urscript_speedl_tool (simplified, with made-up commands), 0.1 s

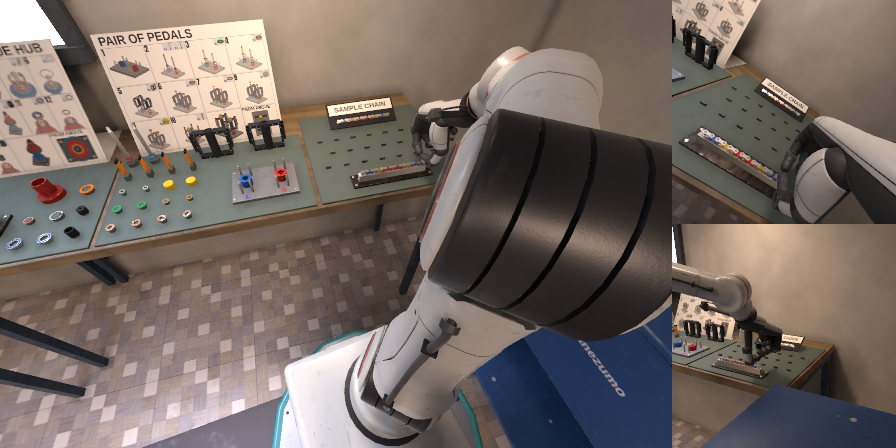R 216 466 589, -6 100 2, -22 -3 97, 0, tips 24 55 154, 26 80 157, 8 61 105, -14 57 93, -30 55 84. Base. Camera 510, -1 78 62, 100 1 0

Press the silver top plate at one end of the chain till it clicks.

speedl(in_tool([0.004, 0.000, 0.001, 0.00, 0.00, 0.00]), a=5)
rq_move(255)
set_thumb([0.000, 0.000, 0.000])
set_index([0.000, 0.000, 0.000])
set_middle([0.000, 0.000, 0.000])
set_ring([0.000, 0.000, 0.000])
set_little([0.000, 0.000, 0.000])
set_base([0.000, 0.000, 0.00])
